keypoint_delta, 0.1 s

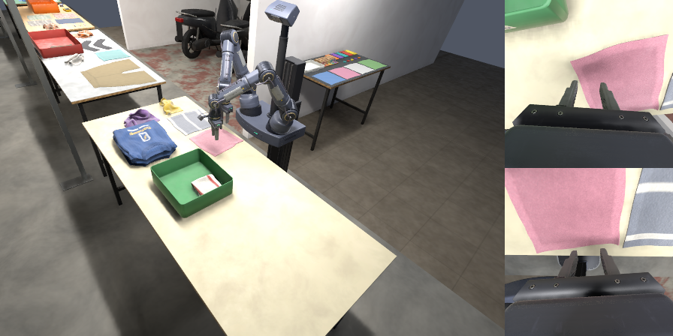R -114 948 1606, 0 100 0, -72 0 70, 43. L -152 928 1380, 1 100 0, -45 1 89, 42. Base. Camera 1045, 5 64 76, 100 -8 0

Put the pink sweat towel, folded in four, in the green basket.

R508512492501500502499500500 L472514508492500497508501506
